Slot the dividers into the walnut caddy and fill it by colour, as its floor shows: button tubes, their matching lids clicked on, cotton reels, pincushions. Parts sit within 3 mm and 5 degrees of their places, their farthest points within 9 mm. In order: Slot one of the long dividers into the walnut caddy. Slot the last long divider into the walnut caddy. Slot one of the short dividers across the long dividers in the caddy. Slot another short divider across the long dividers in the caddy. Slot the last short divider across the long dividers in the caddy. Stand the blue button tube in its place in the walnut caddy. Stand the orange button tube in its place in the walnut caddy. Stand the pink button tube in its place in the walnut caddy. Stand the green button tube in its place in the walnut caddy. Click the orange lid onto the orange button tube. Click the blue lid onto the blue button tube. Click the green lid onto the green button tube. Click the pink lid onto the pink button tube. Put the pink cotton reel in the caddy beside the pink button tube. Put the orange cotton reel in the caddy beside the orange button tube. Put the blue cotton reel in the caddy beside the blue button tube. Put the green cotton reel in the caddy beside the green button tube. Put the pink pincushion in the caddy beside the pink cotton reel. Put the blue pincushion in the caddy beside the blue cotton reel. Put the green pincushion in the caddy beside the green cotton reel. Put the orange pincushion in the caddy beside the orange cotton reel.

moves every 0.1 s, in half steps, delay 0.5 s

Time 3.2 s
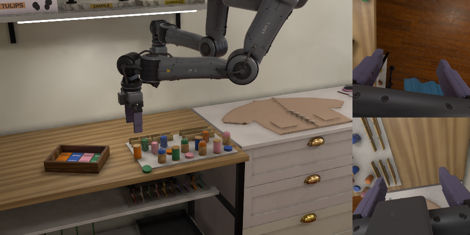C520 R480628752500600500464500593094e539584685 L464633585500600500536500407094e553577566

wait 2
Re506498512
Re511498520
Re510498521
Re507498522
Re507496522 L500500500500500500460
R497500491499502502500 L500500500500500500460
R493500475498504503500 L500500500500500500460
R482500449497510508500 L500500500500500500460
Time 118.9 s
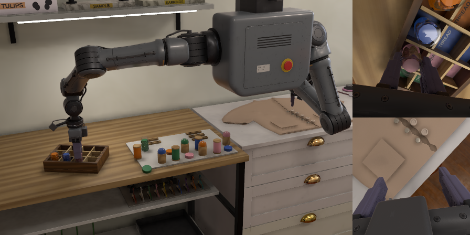C520 R654669738514588546596500471094e655650637 L397689647500600500485500599035e430578595

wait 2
L500486500
L500470500
L502446501
L508430506500500500505
L527442517
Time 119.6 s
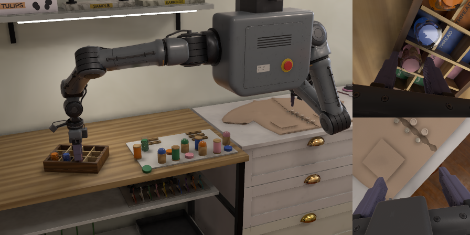C520 R654669738514588546596500471094e655650637 L397689647500600500485500599045e430578595

L552464531
L573486546
L586500555
L591504555e493496531
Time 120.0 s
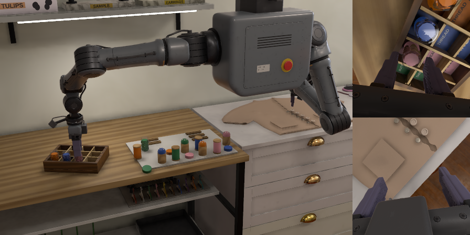C520 R654669738514588546596500471094e655650637 L397683647500600500485500599045e430576592

L591504555
L591504555
L592508554
L591506555
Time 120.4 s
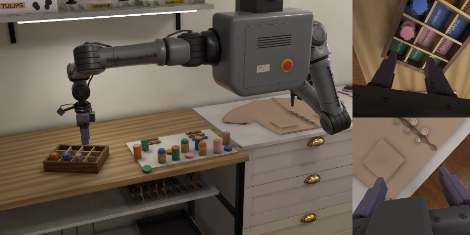C520 R654669738514588546596500470094e655650637 L408674653499600500485500599050e431574590

L589504554
L589504554
L589506554e507506578
Re500500500 L581508549e509504575
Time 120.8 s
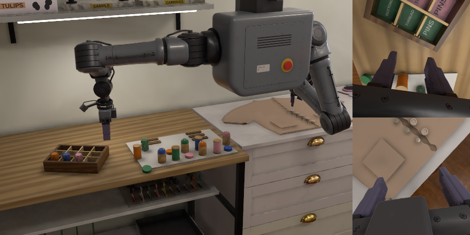C520 R654669738514588546596500471094e655650637 L428675665499600500485500599050e430575599

L565510543
L541518526
L518522510
L503514502
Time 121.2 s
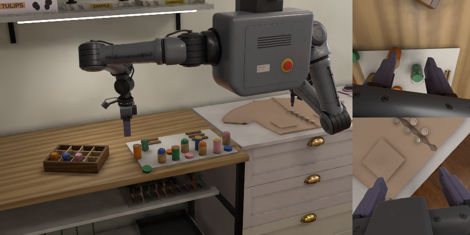C520 R654669738514588546596500470094e655650637 L448676677499600500485500599050e430577613

hold
L500500500
hold
hold
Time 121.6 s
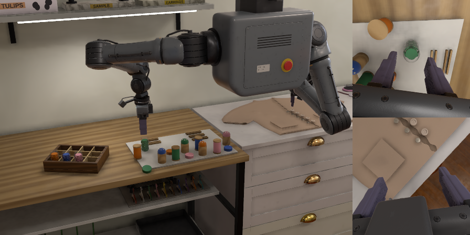C520 R654668738514588546596500470094e655650637 L463679686499600500485500599050e432579627

L498510499
L498524499
L500536500
L500542500
L501536498
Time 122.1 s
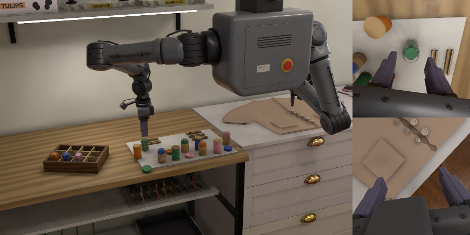C520 R654669738514588546596500471094e655650637 L463680686500600500485500599050e432580627

L500524500
L500512500
L500504500
hold
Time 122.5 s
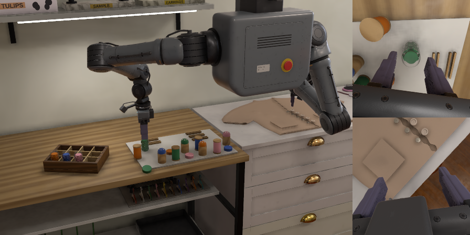C520 R654669738514588546596500470094e655650637 L463685686500600500485500599050e433582628

L500500500500500500482
hold
hold
hold
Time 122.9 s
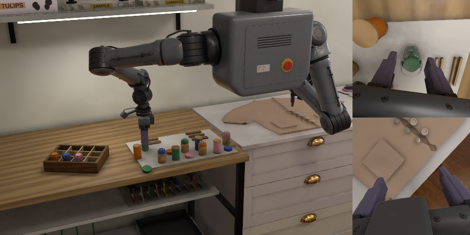C520 R654669738514588546596500471094e655650637 L463691686500600500485500599050e434585629

hold
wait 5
L500500500500500500496
hold
hold
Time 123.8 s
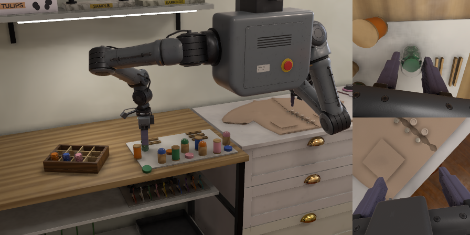C520 R654669738514588546596500471094e655650637 L463691686500600500485500599035e434585629

hold
L500486500
L497470498
L490446493
L480428486e487458466
L462426471
L443436456
L431458442
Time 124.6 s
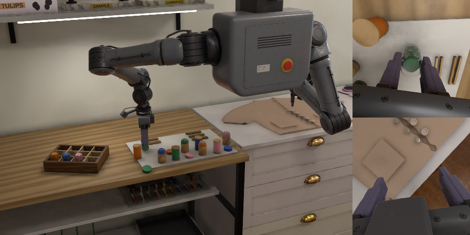C520 R654669738514588546596500471094e655650637 L463689686500600500485500599035e434584629

L423476439
L420486437
L420490437
L418494436
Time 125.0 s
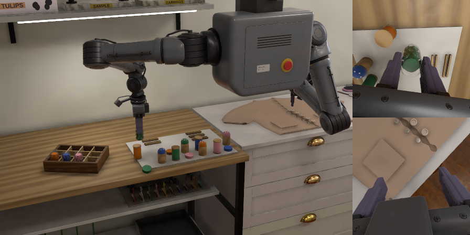C520 R654668738514588546596500471094e655650637 L456674681500600500485500599035e431577621

L418494436
L418492436
L421492438
L429496444
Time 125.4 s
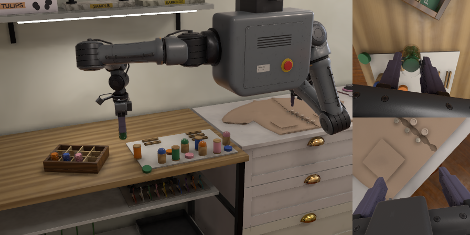C520 R654669738514588546596500471094e655650637 L439669668500600500485500599035e429574602

L443502456
L465512473
L484520489
L495514497
